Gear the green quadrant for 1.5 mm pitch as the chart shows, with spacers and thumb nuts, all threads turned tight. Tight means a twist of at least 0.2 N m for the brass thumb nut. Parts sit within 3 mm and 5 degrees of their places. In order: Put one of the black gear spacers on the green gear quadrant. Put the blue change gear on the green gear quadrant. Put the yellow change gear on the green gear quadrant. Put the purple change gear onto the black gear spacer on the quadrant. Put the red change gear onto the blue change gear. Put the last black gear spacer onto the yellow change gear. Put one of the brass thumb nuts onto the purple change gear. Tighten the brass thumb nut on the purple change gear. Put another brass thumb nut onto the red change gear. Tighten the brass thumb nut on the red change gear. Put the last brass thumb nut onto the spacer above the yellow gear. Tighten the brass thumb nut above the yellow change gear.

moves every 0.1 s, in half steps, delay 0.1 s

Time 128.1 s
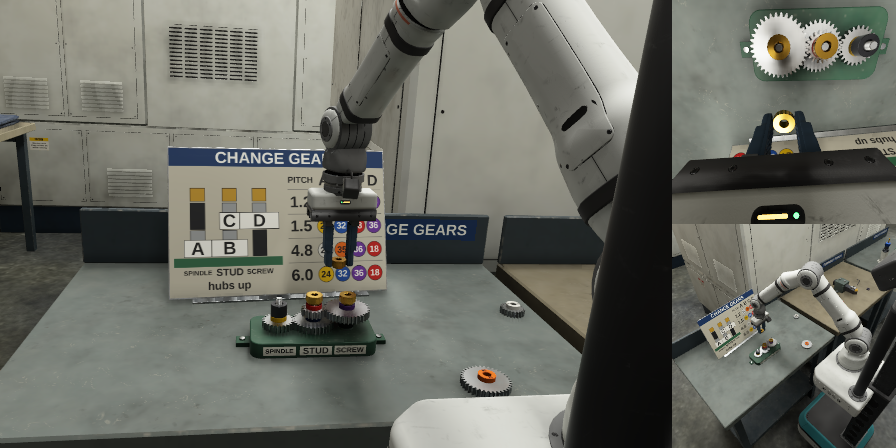C516 R505584478500600500403500476026e541467415

R416500415500470500500
R424504419498472501500
R444514439498478501500
R463522463498486501500
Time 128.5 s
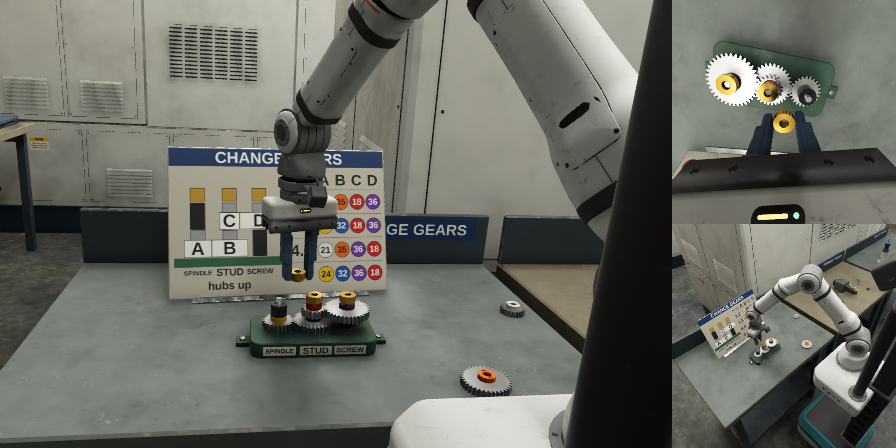C516 R489584461500600500410500457026e533465406

R483518483
hold
hold
hold
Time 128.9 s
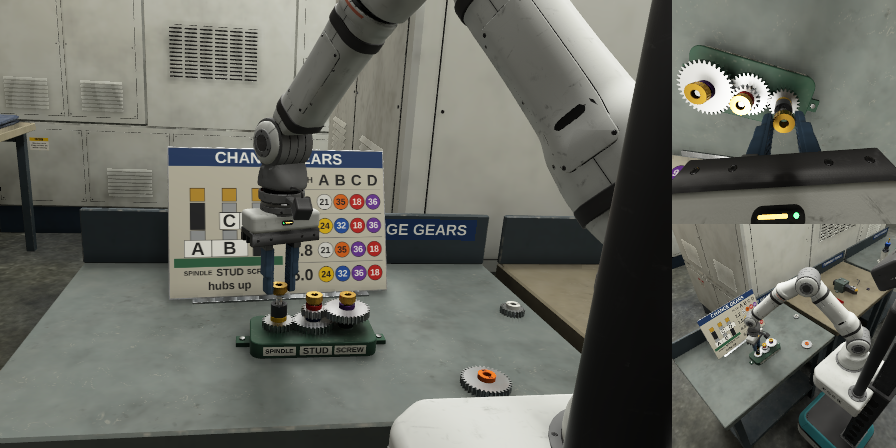C516 R484587456500600500413500451026e530466405

hold
R500508500
R502514499
R502516499
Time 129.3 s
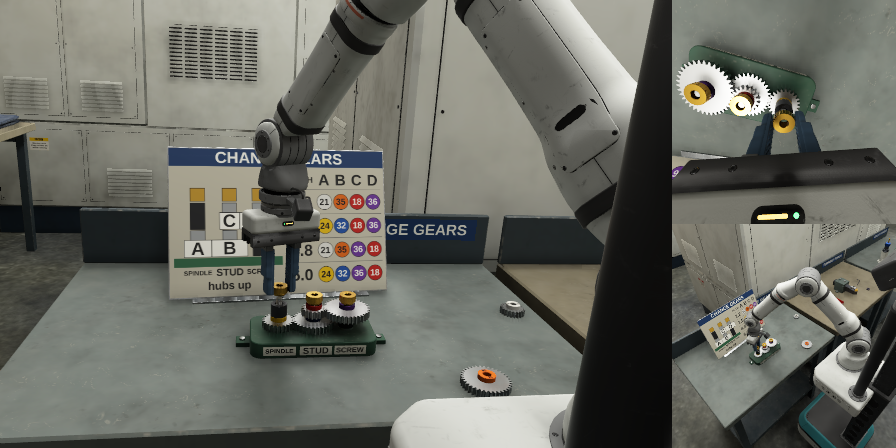C516 R484588456500600500413500451026e530467405

R500510500
hold
R500502500
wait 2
R500502500502534499500
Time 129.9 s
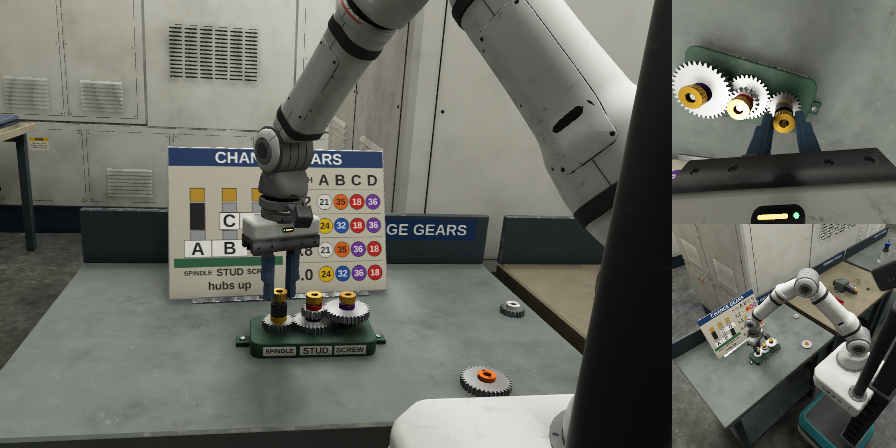C516 R484590456500600500413500451026e529468406

R500502500502570499500
R500502500502600499500
R500502500500614500500
R500502500500620500500
